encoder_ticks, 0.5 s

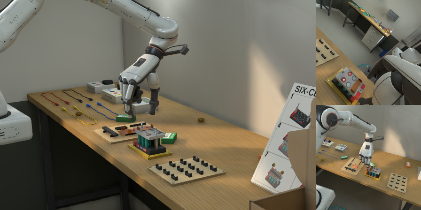R joints 19 39 83 -52 112 121, 520 -240 124, 0 0 -100, -99 -13 0, 42, tips 21 23 176, 21 110 178, 9 62 106, -14 57 94, -31 56 84. Torso joints 510. Camera -331 -1728 567, 51 83 -24, 85 -53 -3
2263,2494,2991,1453,3327,3429,42,21,23,176,21,110,178,9,62,106,-14,57,94,-31,56,84,510

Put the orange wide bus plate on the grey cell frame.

2167,2424,3106,1425,3207,3384,43,22,22,176,21,111,178,9,62,106,-14,57,93,-30,56,85,510
